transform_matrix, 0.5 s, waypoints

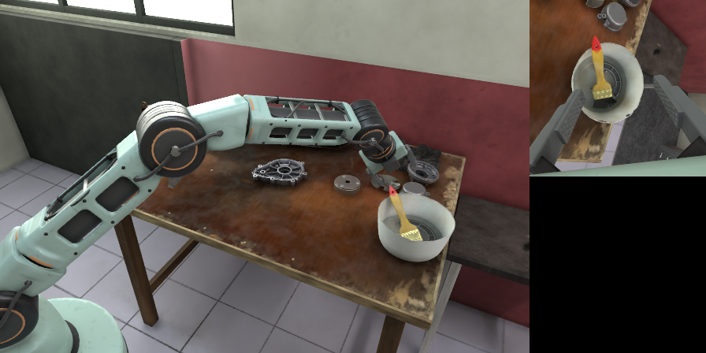R 140 -847 242, 23 -61 -76, -17 -80 58, 80. Camera -526 -316 787, 79 -24 -57, -30 -95 -1
matrix: 0.959 -0.169 0.226 0.140 0.003 -0.795 -0.606 -0.847 0.283 0.582 -0.762 0.242; gripper: 0.080

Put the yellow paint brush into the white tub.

done
